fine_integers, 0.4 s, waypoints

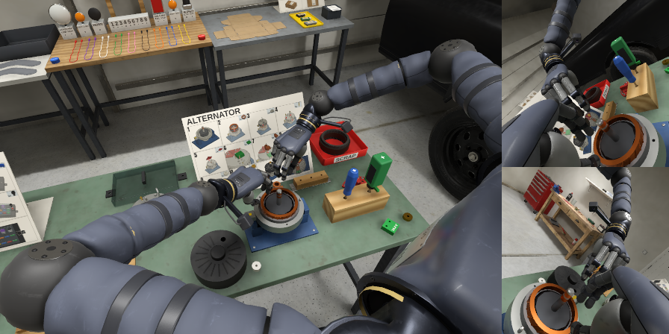R 491 -93 194, -5 36 -93, -16 92 37, 25, tips 15 26 124, 24 67 125, 6 67 126, -10 40 66, -21 39 60. L 474 13 192, 9 -37 -92, -16 91 -38, 25, tips 15 -26 124, 23 -67 126, 6 -67 126, -10 -40 66, -22 -39 59. Base. Camera 82 310 804, 58 -40 -71, -60 -80 -4
49110,-9300,19362,2660,-30550,-5833,2550,1547,2639,12437,2363,6667,12546,648,6712,12573,-996,4022,6594,-2144,3920,5978,47413,1336,19171,-2624,30176,-5938,2538,1529,-2644,12449,2327,-6674,12561,599,-6691,12552,-996,-4040,6610,-2161,-3885,5894,0,0,0

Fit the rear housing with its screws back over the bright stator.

49780,-9117,18960,2597,-30437,-5967,2578,1535,2664,12434,2278,6749,12570,694,6783,12554,-998,4026,6604,-2078,3898,5931,48095,1572,18771,-2630,30246,-5895,2560,1538,-2631,12454,2331,-6685,12562,601,-6684,12555,-1007,-4017,6595,-2069,-3889,5832,8866,288,665
